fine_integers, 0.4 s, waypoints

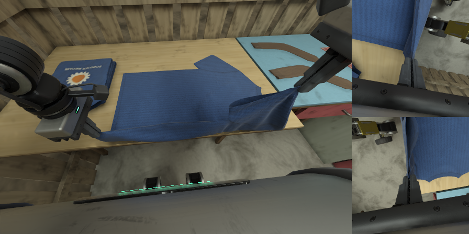R 273 -300 1035, 0 0 -100, 100 1 0, 2. L 276 210 901, 0 0 -100, -100 -1 0, 2. Base. Head -6 57. Camera 109 -7 1208, 54 -5 -84, -10 -99 0
27322,-30010,103456,-22089,-22309,-10,207,27622,20975,90100,22273,-22136,-41,210,0,0,0,-1002,9999

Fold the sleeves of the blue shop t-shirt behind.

29636,-29861,103283,-21775,-21999,716,0,28804,20979,90001,22013,-21687,-752,0,24,0,-1,-997,9979
